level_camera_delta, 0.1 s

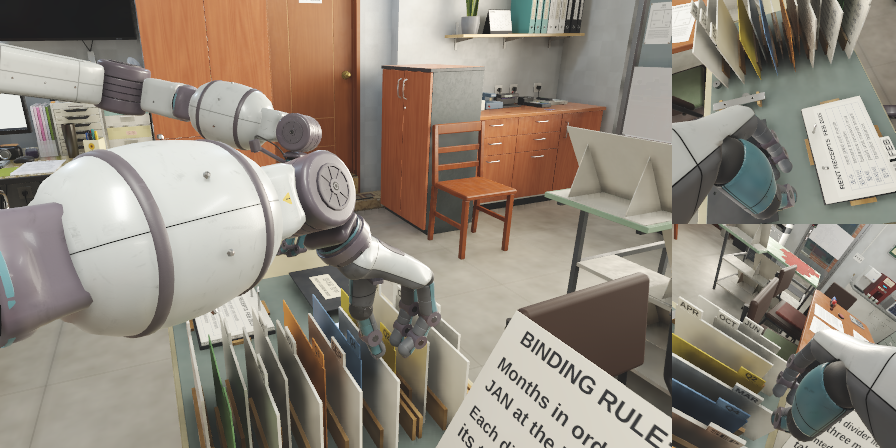R 65 370 553, 0 100 -1, 93 0 36, 14, tips 21 41 153, 33 75 155, 9 75 154. L -138 419 1027, -43 86 28, -49 -49 72, 18, tips 21 -39 153, 30 -77 154, 6 -77 155. Base. Camera 1351, -1 34 94, 100 2 0

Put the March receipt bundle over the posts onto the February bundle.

R499510499500500500501t500500500 L500501500500500500500t500501500i500500500m500499500 B500500500
